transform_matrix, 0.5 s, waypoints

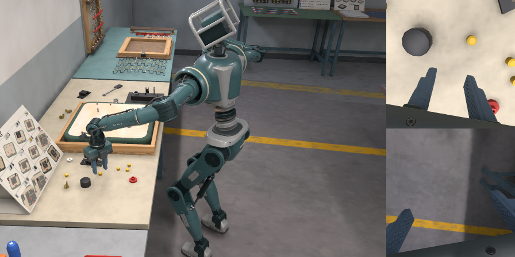R 292 -456 186, 0 0 -100, 71 70 0, 110. L 236 647 74, 0 0 -100, -26 -96 0, 40. Base. Camera -724 1572 1030, 42 -76 -50, -86 -50 4
right matrix: -0.703 0.711 0.000 0.292 0.711 0.703 0.001 -0.456 0.001 0.000 -1.000 0.186; gripper: 0.110
left matrix: 0.965 -0.263 0.004 0.236 -0.263 -0.965 -0.004 0.647 0.005 0.003 -1.000 0.074; gripper: 0.040
base: 0.000 0.000 0.000

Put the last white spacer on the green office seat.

right matrix: -0.703 0.711 -0.002 0.293 0.711 0.703 0.000 -0.455 0.002 -0.001 -1.000 0.186
left matrix: 0.965 -0.263 0.002 0.237 -0.263 -0.965 -0.005 0.647 0.003 0.004 -1.000 0.073
base: 0.058 0.033 -0.197
